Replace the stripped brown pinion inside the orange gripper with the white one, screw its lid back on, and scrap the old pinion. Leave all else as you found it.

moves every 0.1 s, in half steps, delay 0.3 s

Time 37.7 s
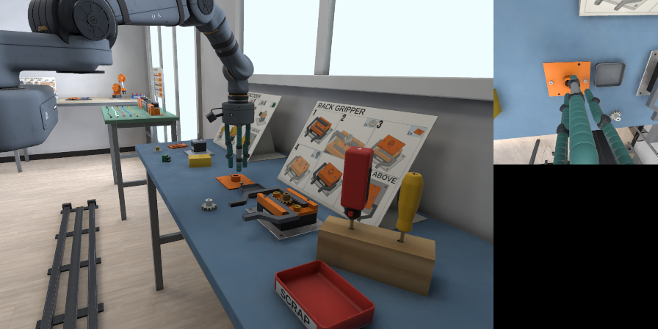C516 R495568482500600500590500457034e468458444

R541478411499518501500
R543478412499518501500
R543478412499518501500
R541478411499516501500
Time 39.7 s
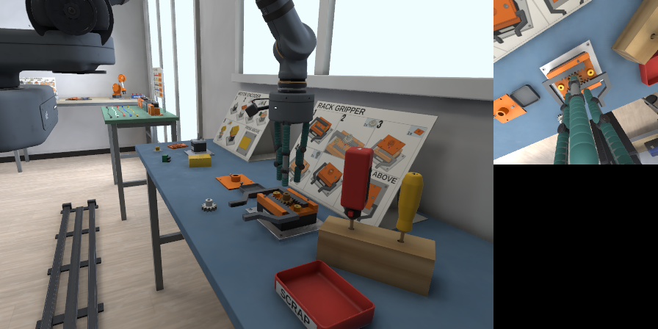C516 R524560422500600500564500424034e488443404

R500524500
R500512500
R500504500
hold
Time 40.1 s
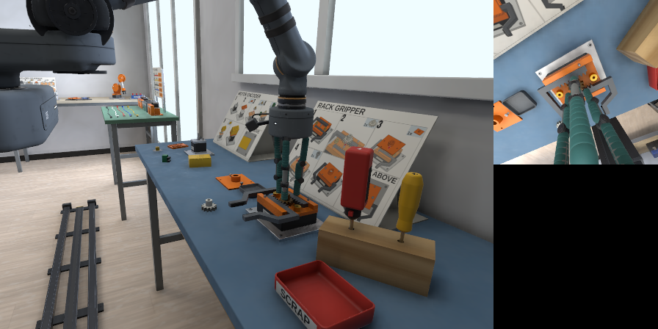C516 R524567422500600500564500423034e491448405

R500500500500500500475
hold
hold
hold
hold
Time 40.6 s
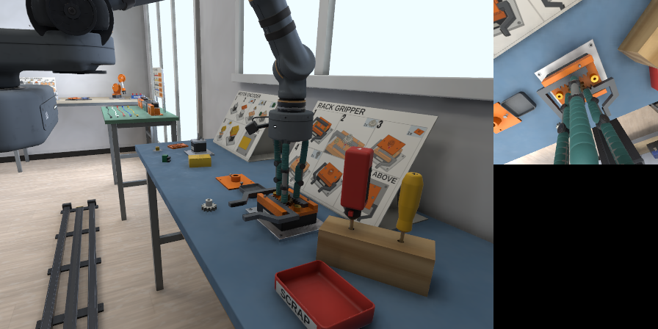C516 R524568422500600500564500423030e491448405

hold
hold
hold
hold
